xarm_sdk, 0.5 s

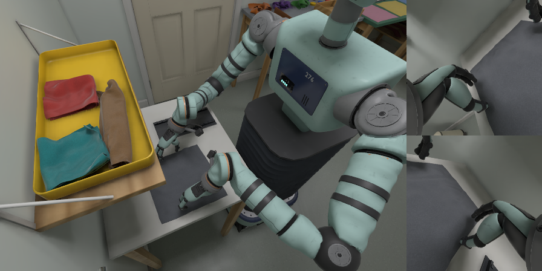R 519 -79 44, 0 4 -100, 98 19 0, 50, tips 13 8 104, 18 70 105, 4 70 105. L 503 120 44, 0 -3 -100, -100 -8 0, 50, tips 13 -8 105, 18 -71 105, 3 -71 105. Base. Camera 583 335 709, -26 -53 -80, -91 41 3
right.set_servo_cartesian([519.0, -78.8, 43.9, 179.9, -2.1, 101.2])
right.set_gripper_position(523)
right.move_thumb(12.7, 8.0, 104.2)
right.move_index(17.5, 70.3, 105.3)
right.move_middle(3.7, 70.1, 105.3)
left.set_servo_cartesian([502.5, 120.2, 43.7, 179.7, -1.7, -85.3])
left.set_gripper_position(524)
left.move_thumb(12.6, -8.4, 104.5)
left.move_index(17.7, -70.6, 105.5)
left.move_middle(3.2, -70.9, 104.9)
base.move(0.0, 0.0, 0.0)

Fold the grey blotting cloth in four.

right.set_servo_cartesian([513.3, -80.3, 44.0, 179.9, -2.1, 94.1])
right.set_gripper_position(526)
right.move_thumb(12.8, 7.7, 104.3)
right.move_index(17.5, 70.5, 105.3)
right.move_middle(3.7, 70.3, 105.4)
left.set_servo_cartesian([499.6, 118.9, 44.3, 179.7, -1.7, -85.8])
left.set_gripper_position(528)
left.move_thumb(12.7, -8.1, 104.5)
left.move_index(17.7, -70.2, 105.4)
left.move_middle(3.2, -71.1, 104.9)
base.move(-0.2, 0.0, 0.0)
